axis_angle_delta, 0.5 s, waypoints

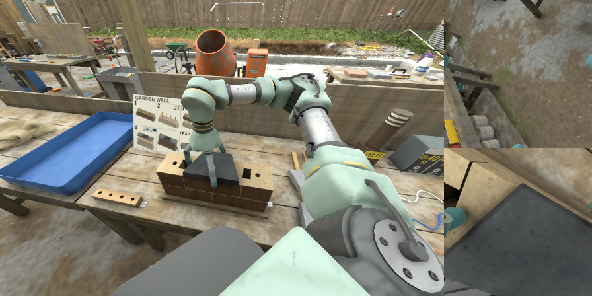R 417 -195 989, -1 -1 -100, -70 -71 1, 139, tips 0 -66 147, 73 41 146, -72 41 146. L 374 570 1167, 67 47 -57, 37 -88 -29, 142, tips 0 82 146, 71 -41 147, -71 -41 147. Base. Head -33 41. Camera 96 -46 1373, 63 -41 -66, -55 -84 0

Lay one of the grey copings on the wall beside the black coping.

right position: -0.1 0.0 5.2; rotation: 0.03 -0.76 0.65 0.1; gripper: 13.8; thumb: 0.0 0.0 0.0; index: -0.2 0.0 0.1; middle: 0.1 0.0 0.1
left position: 0.0 0.0 0.0; rotation: 0.71 -0.69 -0.11 0.1; thumb: 0.0 0.1 0.0; index: -0.1 0.1 0.0; middle: 0.0 0.0 0.0
base: 0.0 0.0 0.0
head: 0.1 0.0
